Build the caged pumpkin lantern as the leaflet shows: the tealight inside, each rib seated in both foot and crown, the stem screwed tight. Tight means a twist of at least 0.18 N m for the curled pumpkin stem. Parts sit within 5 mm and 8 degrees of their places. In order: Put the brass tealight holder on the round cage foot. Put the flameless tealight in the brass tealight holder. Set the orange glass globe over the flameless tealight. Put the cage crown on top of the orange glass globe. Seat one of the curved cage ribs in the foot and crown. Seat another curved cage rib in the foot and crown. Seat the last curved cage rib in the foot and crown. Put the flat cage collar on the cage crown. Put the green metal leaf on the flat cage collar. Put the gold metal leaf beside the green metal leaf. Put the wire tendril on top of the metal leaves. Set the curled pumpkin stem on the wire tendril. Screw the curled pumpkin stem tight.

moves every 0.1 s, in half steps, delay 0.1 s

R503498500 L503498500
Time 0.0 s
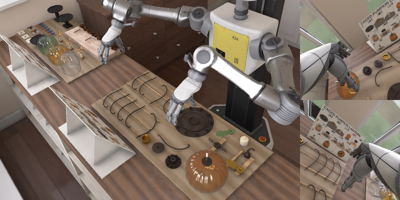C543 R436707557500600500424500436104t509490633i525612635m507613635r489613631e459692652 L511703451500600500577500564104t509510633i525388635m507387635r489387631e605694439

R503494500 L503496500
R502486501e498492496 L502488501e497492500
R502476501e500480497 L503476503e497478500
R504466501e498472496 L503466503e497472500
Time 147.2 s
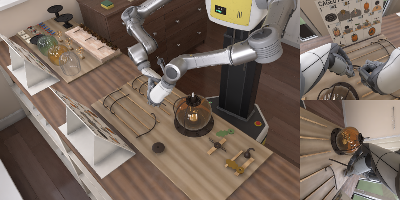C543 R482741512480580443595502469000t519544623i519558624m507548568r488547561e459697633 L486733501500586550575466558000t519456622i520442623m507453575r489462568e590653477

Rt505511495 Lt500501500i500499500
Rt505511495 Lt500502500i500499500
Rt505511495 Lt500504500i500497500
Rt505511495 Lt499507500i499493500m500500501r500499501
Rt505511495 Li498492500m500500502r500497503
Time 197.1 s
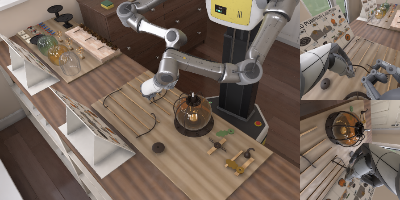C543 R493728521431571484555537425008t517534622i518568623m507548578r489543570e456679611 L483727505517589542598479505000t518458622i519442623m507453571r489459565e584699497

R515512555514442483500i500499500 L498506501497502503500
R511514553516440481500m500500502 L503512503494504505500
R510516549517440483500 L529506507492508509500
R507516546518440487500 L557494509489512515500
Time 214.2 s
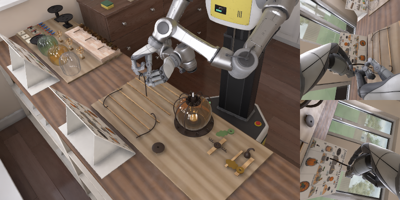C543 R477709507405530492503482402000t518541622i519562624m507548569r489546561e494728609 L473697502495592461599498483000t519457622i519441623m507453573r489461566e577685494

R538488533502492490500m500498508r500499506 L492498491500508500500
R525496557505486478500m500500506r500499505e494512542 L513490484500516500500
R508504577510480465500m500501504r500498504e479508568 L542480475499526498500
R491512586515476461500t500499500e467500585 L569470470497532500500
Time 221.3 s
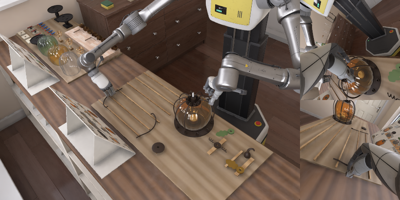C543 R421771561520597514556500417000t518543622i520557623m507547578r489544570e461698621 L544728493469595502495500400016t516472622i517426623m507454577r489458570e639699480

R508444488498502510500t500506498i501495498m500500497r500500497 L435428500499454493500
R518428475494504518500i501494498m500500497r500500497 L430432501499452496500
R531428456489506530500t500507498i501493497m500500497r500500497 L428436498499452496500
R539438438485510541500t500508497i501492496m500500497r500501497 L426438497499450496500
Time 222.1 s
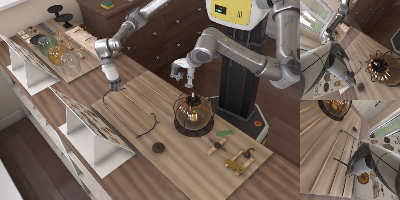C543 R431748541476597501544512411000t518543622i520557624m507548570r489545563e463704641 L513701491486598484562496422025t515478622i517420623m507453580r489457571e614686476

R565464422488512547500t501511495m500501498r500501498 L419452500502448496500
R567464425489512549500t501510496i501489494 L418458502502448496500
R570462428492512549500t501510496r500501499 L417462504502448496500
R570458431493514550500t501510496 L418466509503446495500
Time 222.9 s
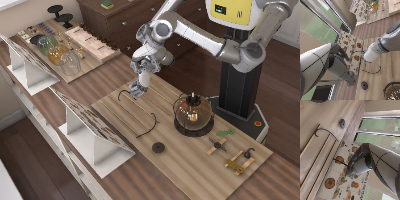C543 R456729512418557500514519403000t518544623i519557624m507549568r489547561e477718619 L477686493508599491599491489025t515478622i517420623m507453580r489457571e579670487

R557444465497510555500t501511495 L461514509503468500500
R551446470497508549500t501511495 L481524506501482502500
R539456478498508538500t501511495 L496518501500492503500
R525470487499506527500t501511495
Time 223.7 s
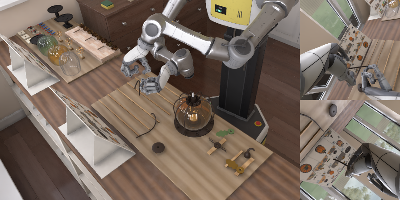C543 R469714504401515506496518402000t518543623i519557624m507549568r489547561e485717601 L469689494510599496599490510025t515478622i517420623m507453580r489457571e571670493

Rt501511495
Rt500508496i501493496
Rt500505498i501496498
R501496502t500505498e498504494 L501496502e494500502
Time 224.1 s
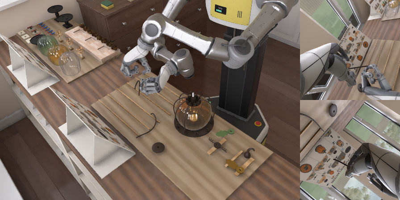C543 R468714504401515506496518402000t518543623i519557624m507549568r489547561e485717601 L469689494510599496599490510025t515478622i517420623m507453580r489457571e570670493

Rt500505498m500500501r500499501e497510490 Le493504501
Rt500505498e495516488 L503496500e493508501
Rt500505498e495520488 Le491510502
Rt500505498e496522485 L504496502e491510502
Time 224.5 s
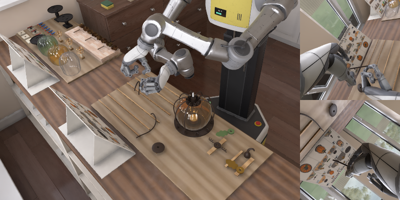C543 R468714504401515506496518402000t518543623i520557624m507549569r489546561e484719599 L469689494510599496599490510025t515478622i517420623m507453580r489457571e570671493

R503496500t500506497e496520485 Le491510502
Rt500506497e497518487 Le493508504
R503498500t500506497i501495497e498514491 L501498502e493506504
R503500500t500506497r500500499e498508494
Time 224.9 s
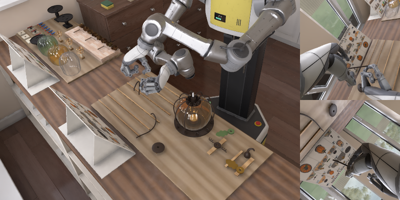C543 R468713504401515506496518402000t518543623i520557624m507549569r489546561e483724597 L469689494510599496599490510025t515478622i517420623m507453580r489457571e569674493

Rt500507497i501494497m500500499r500501499
Rt500507497 L504498502
Rt500507497
Rt500507497
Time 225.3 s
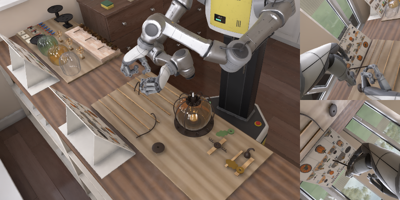C543 R468713504401515506496518402000t518543622i520557624m507549568r489547560e482725597 L469689494510599496599490510025t515478622i517420623m507453580r489457571e568674493

Rt500507497
R503498503t500507497 L503500500t500497500i500503500
R503498503500496497500t500507497 L503506500500504503500t501493500i501506500
R503496503500492494500t500507497 L504512502500508506500t501490500i501509500
R503496503499488493500t500507497 L506516500499512508500t502489500i501511500
R503496503499486490500t500507497 L507520499501514510500t500498500i500502500
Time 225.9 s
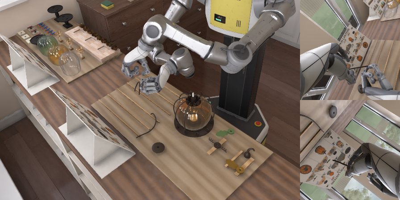C543 R469713504402517504500518402000t518543622i520557624m507549568r489547560e482725598 L469691494508600495599492507017t516473622i517426623m507453580r489457571e569676493

R503498503499488490500t500507497 L506522498501512507500i500500501
R504498505499492496500t500507497 L504524499501508504500t500499500i500501500
R503496503499496498500t500507497 L503526500t500499500i500502500
Rt500507497 L503524500t500494499i501506498m500500498r500500498
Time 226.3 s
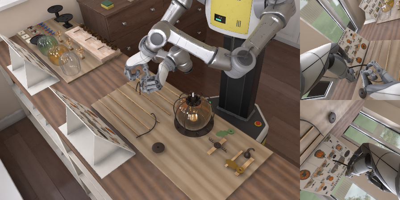C543 R469714504403523495509517402000t518543622i520557624m507549568r489547560e480725602 L469696494502600495600498499012t516470622i518429624m507453580r489457571e573682491

Rt500507497 L504516502t500499500i500502500m499500500r500499500
Rt500507497 L504510502i500501500
Rt500507497 Lt500497500i501504499m500500499r500499500
Rt500507497 Lt500499501i500501500m500500501r500500501
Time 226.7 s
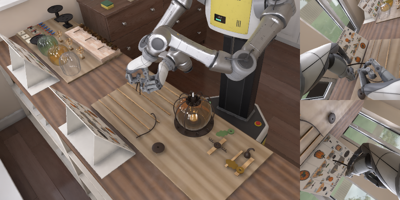C543 R469713504403523494510517402000t518543622i520557624m507549568r489547560e480725602 L470700494502600495600498498007t517466622i518433623m506453580r489456571e574685491

Rt500507497 Lt500497500i500503499m501500500r500501500
Rt500507497 Lt500500501i499498501m500500501
Rt500507497
Rt500507497 Lt500499500i500500501
Rt500507497 Lt501495500i501505500
Rt500507497 L501498502
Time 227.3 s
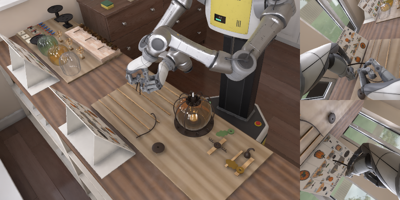C543 R469713504403523495510517402000t518543622i520557624m507549568r489547560e480725602 L470700493502600495600498498004t517464622i518434624m507453580r489457571e574685491

Rt500507497 Lt501495500i501505500
Rt500507497 Lt501495500i500505500
Rt500507497 Lt501495500i500505500
Rt500507497 Lt500499500i500501500
Rt500507497 Lt500496498i501504497m500500499
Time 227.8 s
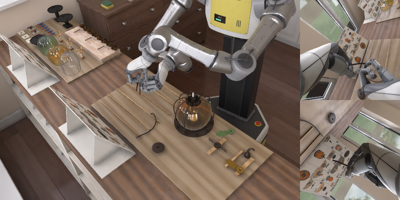C543 R469713504403523495510517402000t518543622i520557624m507549568r489547560e480725602 L469700493502600495600498498000t518458623i519440625m507453580r489457571e574684491

Rt500507497 Lt501492496i502508495m500500497r500500497
Rt500507497 Lt501489495i502511494
Rt500507497 Lt501490496m500500497r500500497
Rt500507497 Lt500490496m500500497r500500497
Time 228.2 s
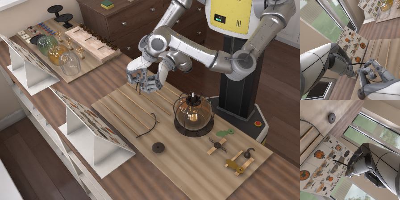C543 R469713504403523494510517402000t518543622i520557624m507549568r489547560e480725602 L469700494502600495600498498000t519457622i520441623m507453577r489457568e574685491

Rt500507497 Lt500490496m500500497r500500497
Rt500508496 Lt500490496m500500497r500500497
Rt500508496 Lt500490496m500500497r500499497
Rt500508496 Lt500490496m500500497r500499497
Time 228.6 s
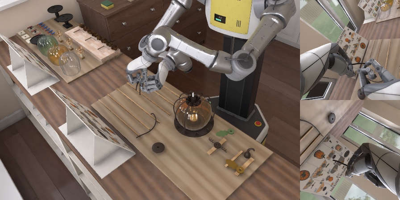C543 R469713504403523495510517402000t518544622i520557624m507549568r489547560e480725602 L469700494502600495600498498000t519457622i520441623m507453573r489457565e574685491

Rt500508496 Lt500490496m500500497r500499497
Rt500508496i501493497 Lm500500497r500502501
Rt500508496 Lr500502501
Rt500509496
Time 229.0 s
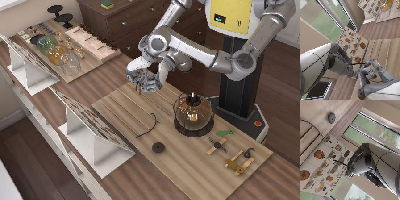C543 R469713504403523494510517402000t518544622i520557624m507549568r489547560e480725602 L469700494502600495600498498000t519457622i520441623m507453570r489457563e574685491

Rt500509496 Lr500501502
Rt500509496i501493496
Rt500509496 Lr500501501
Rt500510496i501492496
Rt500510496
Rt500510496
Rt500509496
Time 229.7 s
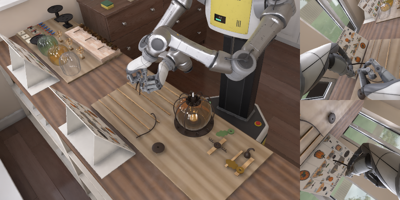C543 R469713504403523495510517402000t518544623i519557624m507549568r489547560e480725602 L469700494502600495600498498000t519457622i520441623m507453569r489459565e574685491

Rt500509496
Rt500509496
Rt500509496
Rt500509496 Lt501492497i501508496r500501501
Rt500509496 Lt501497499i501503499
Rt500509496 Lt500501500i500499500r500499500
Rt500509496 Lr500499499
Rt500509496 Lt500501500
Rt500509496 Lt500501500i500499500
Rt500509496 Lt500502500i500498500
Rt500509496 Lt499506500i499494500m500500503r500500502
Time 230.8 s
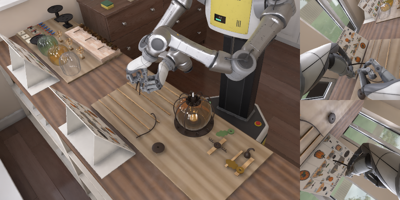C543 R469713504403523495510517402000t518544623i519557624m507549568r489547560e480725602 L469700494502600495600498498000t518459622i520439624m507453569r489459565e574685491

Rt500509495 Li499495500m500500506r500499504
Rt500509495 Lm500501507r500499505
Rt500509495 Lm500500507r500498504
Rt500510496 Lm500500505r500499503
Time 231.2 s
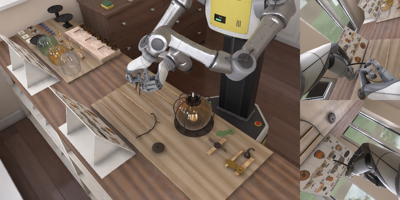C543 R469713504403523495510517402000t518543622i519557624m507549568r489547560e480725602 L469700493502600495600498498004t517464622i519434624m507454575r489458569e574685491

Rt500510496
Rt500510496 Lm500500502
Rt500510495
Rt500510495 Lt500499500i500501500
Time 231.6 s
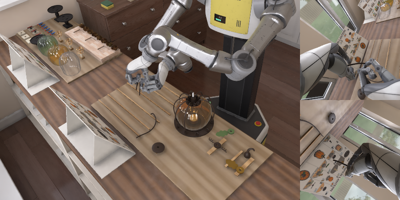C543 R469713504403523495510517402000t518544623i519557624m507549568r489547560e480725602 L469700493502600495600498498005t517465622i519433624m507453580r489457571e574685491

Rt500510495 L503498503t501495500i500505500
Rt500510495
Rt500510495 L503498503t501495500i501505500
Rt500510495 Lt501495500i501505500
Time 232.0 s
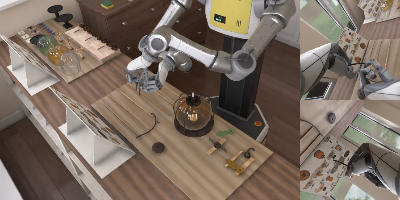C543 R469713504403523495510517402000t518544622i519557624m507549568r489547560e480725602 L469700494502600495600498498000t518460622i519437624m507454580r489457571e574685491

Rt500510495 Lt501495500i501505500
Rt499510496 Lt501495500i500505500
Rt499510496 Lt500498499i500502498
Rt499510495 Lt500495497i501506496m500499498r500499498
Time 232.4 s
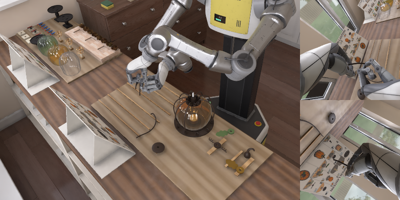C543 R469713504403523495510517402000t518544623i519557624m507549568r489547560e480725602 L469700494502600495600498498000t519456623i519442625m507454580r489457571e574685491

Rt499508496i501494497 Lt500495497i501506496m500500498r500500497
Rt499505497i501496498 Lt500498500i500502500m500500499r500500499
Rt499506497m500500501 Lt500501501i500498502m500500502r500501502
Rt499506497r500499501 Lt500502501m500500502
